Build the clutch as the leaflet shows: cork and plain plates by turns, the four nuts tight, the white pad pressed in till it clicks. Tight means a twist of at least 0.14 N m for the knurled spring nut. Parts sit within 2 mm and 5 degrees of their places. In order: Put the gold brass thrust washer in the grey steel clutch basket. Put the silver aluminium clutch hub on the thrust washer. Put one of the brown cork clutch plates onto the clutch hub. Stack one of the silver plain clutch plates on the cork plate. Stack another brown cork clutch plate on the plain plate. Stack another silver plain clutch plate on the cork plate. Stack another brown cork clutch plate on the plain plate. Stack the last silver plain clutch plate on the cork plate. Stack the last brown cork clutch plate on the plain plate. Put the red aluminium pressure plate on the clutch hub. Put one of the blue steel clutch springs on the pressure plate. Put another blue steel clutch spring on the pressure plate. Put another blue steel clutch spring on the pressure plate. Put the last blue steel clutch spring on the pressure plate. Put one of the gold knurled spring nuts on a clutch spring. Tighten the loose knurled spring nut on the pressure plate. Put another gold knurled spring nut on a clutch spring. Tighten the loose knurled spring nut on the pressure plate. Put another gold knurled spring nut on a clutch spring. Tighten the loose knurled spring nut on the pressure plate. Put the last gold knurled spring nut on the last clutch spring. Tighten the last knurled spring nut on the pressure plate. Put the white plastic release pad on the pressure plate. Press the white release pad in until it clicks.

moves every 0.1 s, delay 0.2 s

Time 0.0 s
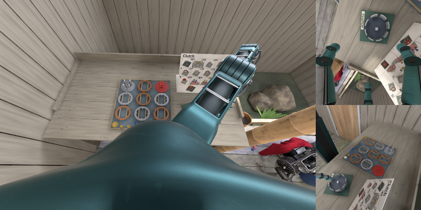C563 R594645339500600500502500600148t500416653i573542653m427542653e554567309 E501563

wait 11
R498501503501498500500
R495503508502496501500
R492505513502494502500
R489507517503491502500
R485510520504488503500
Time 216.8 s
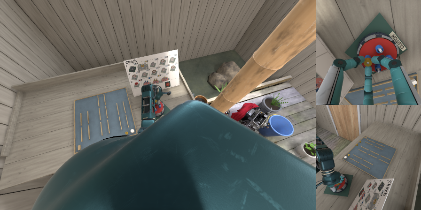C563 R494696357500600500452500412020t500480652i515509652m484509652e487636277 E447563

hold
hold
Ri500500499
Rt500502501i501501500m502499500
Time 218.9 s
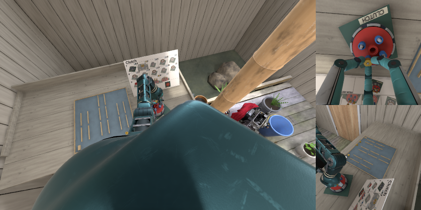C563 R494696357500600501403500524016t500482652i514508651m487508652e483623295 E447563

Ri494496497m507495496
Rm508495496
Rt500507497i492495496m509494495
R500500499500499500500t500504499i496498498m505497498
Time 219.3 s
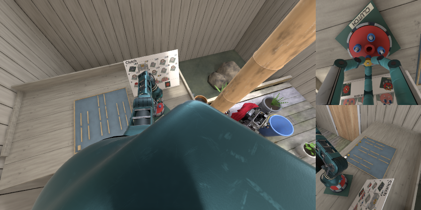C563 R494696357500600500411500546016t500482652i514508651m487508652e483615303 E447563

R500500499500498500500t500499500i501500500m501500500
R500500499500488500500m499500500
R500500499500471500500t500498500i502501500m499501500
R500500499500458500500
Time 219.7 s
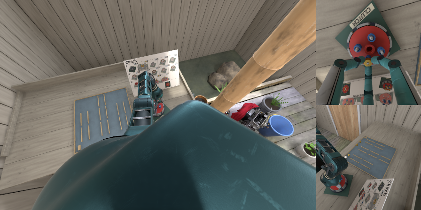C563 R494696357500600500410500543018t500481652i515508652m486508652e483615303 E447563

R500500499501454500500
R500500500501454500500t500501500m500500499
R500500500501454500500t500501500
R500500500501454500500
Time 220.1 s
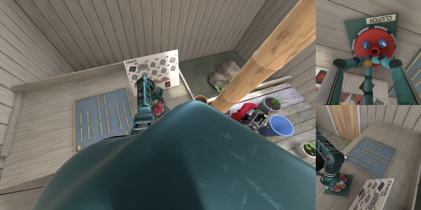C563 R494696357500600500401500483021t500480652i516509652m484509653e483626291 E447563

R500500500501454500500
R500500500501454500500
R500500500501454500500t500500499
R501499500501465499500t500501499
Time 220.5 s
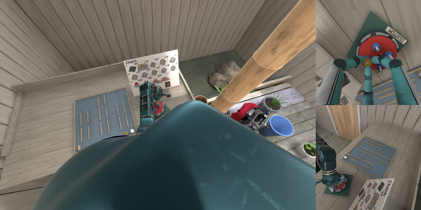C563 R494696357500600500435500424021t500480652i516509652m484509652e485634279 E447563

R501499501501483499500
hold
Rt500499500i501500500m498501500
Rt500499500
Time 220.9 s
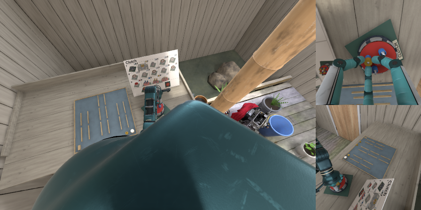C563 R494696357501600501470501404021t500481651i516509652m484509652e488637274 E447563

Rt500503501i497498501m503498501
R500500499t500503501i497498501m503498501
R500500499499501500500t500504501
R500501499499502500500t500499500i500500499m505497500
R500501500500504500500t500508496i490494495m510494495
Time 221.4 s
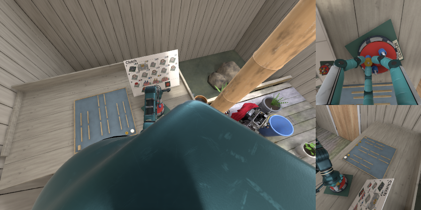C563 R494696357500600501470501405019t500482653i515509653m485509653e488637274 E447563

R500501500500507500500t500516492i480489488m519489488
R500500499500519500500t500517492i480488488m519489487
R500500499500537500500t500515492i482489489m518490488
R500500500500548500500
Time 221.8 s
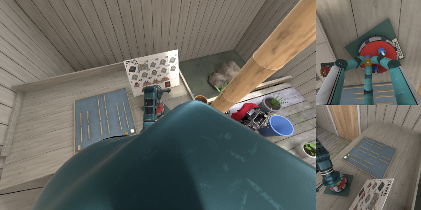C563 R494696357500600500464500407015t500483652i514508652m487507653e488637274 E447563

R499500500500553500500t500517491i480488487m520488486
R499500500500555500500t500515493i483489490m517490489
R500500500500555500500t500516492i481489488m519489488
R500500500500553500500t500518491i479487487m521487486
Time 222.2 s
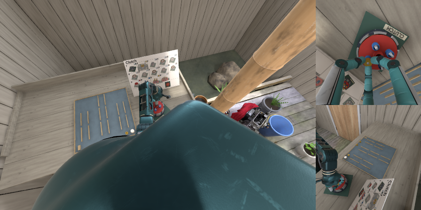C563 R494696357500600500415500447014t500483652i513508652m487507652e484633282 E447563

R500500499499552500500t500514493i483489490m518489489
R500499499499544500500m517489489
R500499499499525500500
Rt500516492i481488488m520488487
